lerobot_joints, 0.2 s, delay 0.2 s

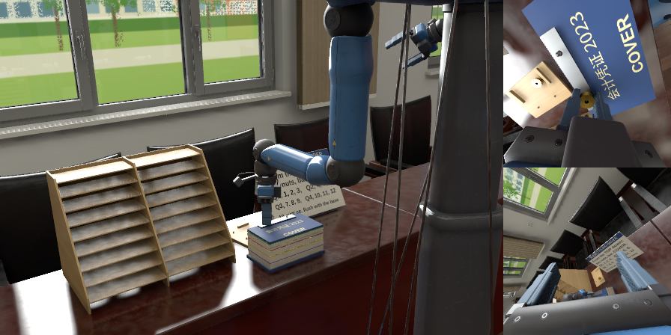R joints 4 32 121 50 -105 -150, 589 -87 1356, 49 70 -51, 25 -68 -69, 94. L joints 35 -6 99 0 -93 -133, 341 397 883, 0 0 -100, -99 15 0, 24. Torso joints 826. Base. Camera -1108 517 1509, 95 -5 -30, -6 -100 -3
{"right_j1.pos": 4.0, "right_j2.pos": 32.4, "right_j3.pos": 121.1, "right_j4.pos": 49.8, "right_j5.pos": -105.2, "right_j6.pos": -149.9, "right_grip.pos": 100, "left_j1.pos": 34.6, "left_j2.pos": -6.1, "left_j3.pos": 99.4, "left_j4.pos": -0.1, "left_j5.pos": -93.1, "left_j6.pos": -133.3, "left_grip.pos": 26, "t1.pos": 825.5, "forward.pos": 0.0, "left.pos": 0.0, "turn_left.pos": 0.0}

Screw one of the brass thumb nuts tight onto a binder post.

{"right_j1.pos": 4.0, "right_j2.pos": 32.4, "right_j3.pos": 121.0, "right_j4.pos": 49.8, "right_j5.pos": -105.2, "right_j6.pos": -149.9, "right_grip.pos": 100, "left_j1.pos": 34.6, "left_j2.pos": -6.1, "left_j3.pos": 99.2, "left_j4.pos": -0.1, "left_j5.pos": -92.9, "left_j6.pos": -149.5, "left_grip.pos": 16, "t1.pos": 825.4, "forward.pos": 0.1, "left.pos": -0.1, "turn_left.pos": 0.0}
